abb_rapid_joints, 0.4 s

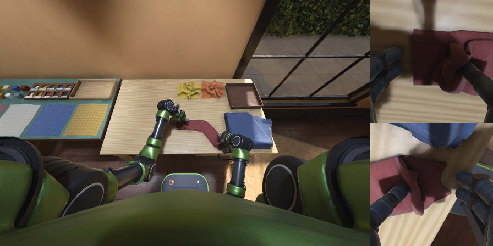R joints 16 -25 126 26 -71 137, 350 -251 824, -2 -1 -100, -91 -42 2, 59, tips 0 -38 146, 12 38 147, -12 38 147. L joints -15 10 92 37 -88 107, 518 39 823, 4 1 -100, 0 -100 -1, 71, tips 0 44 146, 12 -44 147, -12 -44 147. Torso joints 638. Base. Head 0 62. Camera 97 0 1625, 47 0 -88, 0 -100 0
T_ROB_R: MoveAbsJ [15.7,-25.4,125.7,25.8,-70.6,137.3], vmax, fine, tool0;
T_ROB_R: g_MoveTo 58.8;
T_ROB_R: Set_thumb [0.0,-38.3,145.9];
T_ROB_R: Set_index [11.5,37.7,147.0];
T_ROB_R: Set_middle [-11.5,37.7,146.9];
T_ROB_L: MoveAbsJ [-14.9,9.7,91.8,37.2,-88.3,107.0], vmax, fine, tool0;
T_ROB_L: g_MoveTo 70.8;
T_ROB_L: Set_thumb [0.0,44.1,146.0];
T_ROB_L: Set_index [11.5,-43.9,147.1];
T_ROB_L: Set_middle [-11.5,-43.8,147.0];
Set_torso [638.0];
Set_base [0.0,0.0,0.0];
Set_head [-0.1,62.0];

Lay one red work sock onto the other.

T_ROB_R: MoveAbsJ [15.5,-25.4,127.0,25.5,-71.7,138.1], vmax, fine, tool0;
T_ROB_R: g_MoveTo 59.2;
T_ROB_R: Set_thumb [0.0,-38.7,146.0];
T_ROB_R: Set_index [11.5,38.2,147.0];
T_ROB_R: Set_middle [-11.5,38.2,147.0];
T_ROB_L: MoveAbsJ [-14.2,9.0,96.5,37.5,-90.5,108.0], vmax, fine, tool0;
T_ROB_L: g_MoveTo 71.8;
T_ROB_L: Set_thumb [0.0,44.6,146.0];
T_ROB_L: Set_index [11.5,-44.4,147.0];
T_ROB_L: Set_middle [-11.5,-44.3,147.0];
Set_base [-0.1,-0.1,0.0];
